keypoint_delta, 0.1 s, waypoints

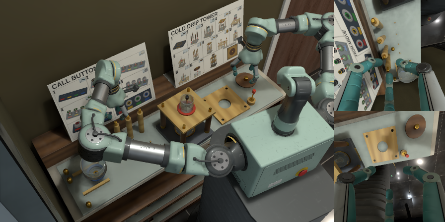R 336 1081 1038, 0 100 0, 99 0 -12, 70, tips 0 -43 147, 37 22 146, -37 21 146. L -198 1098 837, 1 100 0, 78 -1 -62, 36, tips 0 26 146, 23 -13 147, -22 -13 146. Base. Camera 1345, 0 79 61, 100 0 0

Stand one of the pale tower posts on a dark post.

R501500500493499500502501499t500500500i500500500m500500500 L444526485495500502502499496t500499500i499501500m501501500 B500500500
